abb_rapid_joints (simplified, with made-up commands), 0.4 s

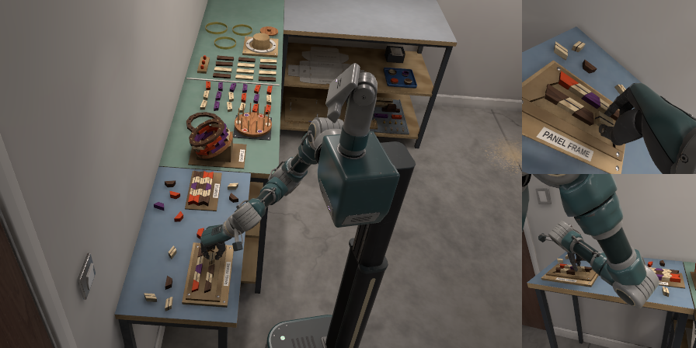R joints 11 26 -44 121 -8 -91 61, 438 -77 55, 3 -2 -100, 97 -25 3, 7, tips 15 30 125, 16 59 126, 6 45 63, -10 42 56, -22 41 51. Torso joints 826. Base. Camera 570 1023 1433, -18 -72 -67, -98 20 5
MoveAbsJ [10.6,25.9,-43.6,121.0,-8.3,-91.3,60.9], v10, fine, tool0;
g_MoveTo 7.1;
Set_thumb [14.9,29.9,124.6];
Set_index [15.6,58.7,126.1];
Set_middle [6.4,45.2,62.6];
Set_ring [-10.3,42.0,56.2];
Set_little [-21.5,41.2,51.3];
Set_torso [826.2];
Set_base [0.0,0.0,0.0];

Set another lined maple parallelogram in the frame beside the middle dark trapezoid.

MoveAbsJ [10.2,25.3,-43.4,118.7,-8.5,-90.1,61.7], v40, fine, tool0;
g_MoveTo 0.0;
Set_thumb [15.9,42.8,120.7];
Set_index [17.6,45.7,121.9];
Set_middle [6.3,45.2,62.4];
Set_ring [-10.6,42.3,55.8];
Set_little [-21.1,41.2,51.4];
Set_base [-0.1,0.1,0.0];
